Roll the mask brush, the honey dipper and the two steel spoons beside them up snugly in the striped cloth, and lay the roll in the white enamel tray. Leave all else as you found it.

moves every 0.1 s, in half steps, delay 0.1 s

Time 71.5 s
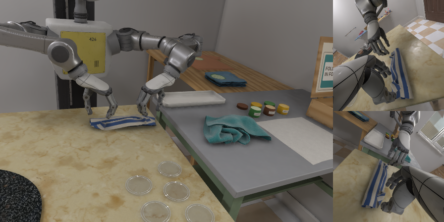C526 R456604447500600502600500502051t513518634i524585636m506585636r489586632e343546450 L500604464499600501577500564054t513484634i524414636m507414635r489413632e540558561

R488502505505562497500t498489499i500511499m500511499r500511500 L505500512501436504500t498510500i500490500m500490500r500490500
R488500505504562499500t499492499 L505500512501438504500t499506500
R488500505502564499500t499495500 L505502512501438504500
R488500507502564499500 L505500512501438502500
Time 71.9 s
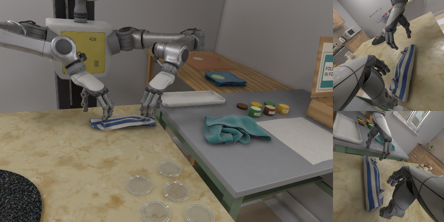C526 R453605447503600504591499459075t511506634i524597635m506597635r489598632e339544451 L501604466495600500541502591076t511495634i524402636m507403635r489402632e543552570

R488500507503562497500 L503500511501438502500
R488500505502562499500 L503500511499438504500
R490500506504562499500e536496497 L503502513501438504500
R490500506504562499500e542492499 L505500512501438504500
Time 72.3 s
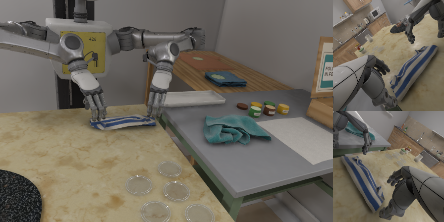C526 R451605448506600504564499423078t511504634i524597635m506597635r489598632e342546450 L502605468493600498498501600077t511495634i524402636m507402635r489402632e544551574

R488500505502558499500e542494499 L503500511501442502500
R491500504502538501500e531496500 L502498507499462502500
L499498502
hold
